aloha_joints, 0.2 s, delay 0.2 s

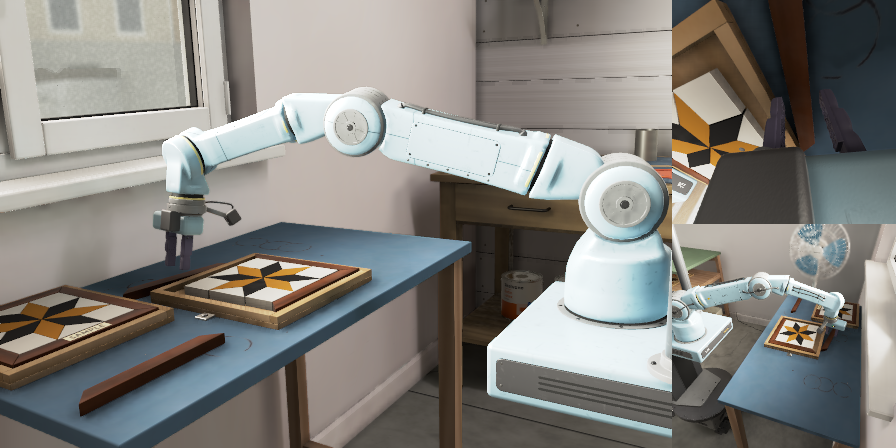R joints -16 68 -6 39 -7 83 -95, 756 210 824, 3 18 -98, 98 -18 0, 36. Torso joints 441. Camera -136 1040 1146, 54 -81 -22, -84 -55 -4
[-0.281, 1.189, -0.109, 0.673, -0.130, 1.446, -1.656, 0.49, 0.441]

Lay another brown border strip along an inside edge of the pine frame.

[-0.281, 1.197, -0.105, 0.684, -0.122, 1.421, -1.650, 0.49, 0.441]
